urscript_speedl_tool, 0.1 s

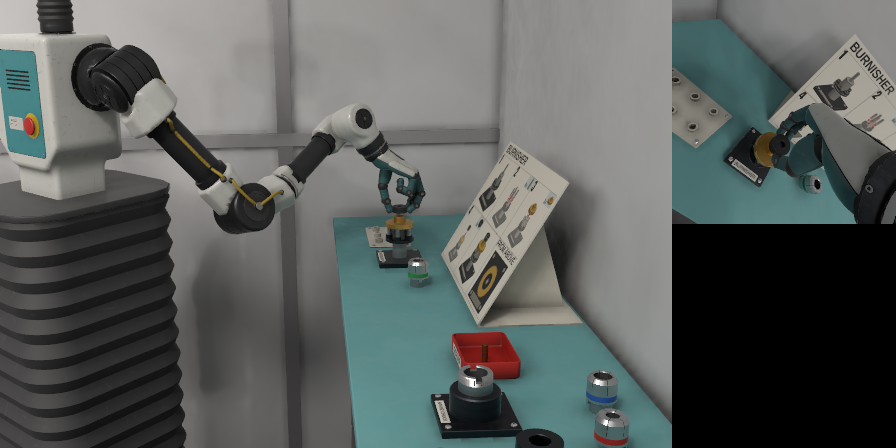R 133 449 1760, 0 100 1, 98 0 19, 28, tips 15 26 124, 24 69 126, 6 69 125, -10 42 57, -22 41 51. Base. Camera 578, 0 27 96, 100 2 0

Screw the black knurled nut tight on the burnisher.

speedl(in_tool([0.001, -0.001, 0.005, 0.01, 0.00, 1.92]), a=5)
rq_move(221)
set_thumb([0.000, 0.000, 0.000])
set_index([0.000, 0.000, 0.000])
set_middle([0.000, 0.000, 0.000])
set_ring([0.000, 0.000, 0.000])
set_little([-0.004, 0.002, 0.012])
set_base([0.000, 0.000, 0.00])
